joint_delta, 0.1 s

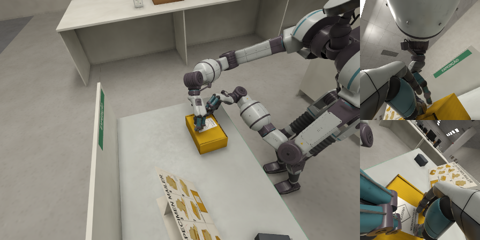R joints 85 30 -56 91 85 -69 -49, 764 7 103, 17 9 -98, -6 100 8, 30, tips 19 32 153, 30 82 154, 5 82 154. L joints 55 5 -64 103 -75 -97 72, 688 -69 117, 78 43 -46, -38 -26 -89, 10, tips 21 -36 153, 23 -80 155, 8 -54 93. Torso joints 429. Base. Camera 913 740 904, -5 -70 -71, -98 15 -8

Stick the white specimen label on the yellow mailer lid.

R497500501496503502494504t501497501i500500500m500500500 L500502502499504505503501t500500500i500500500m500500500 B500500500
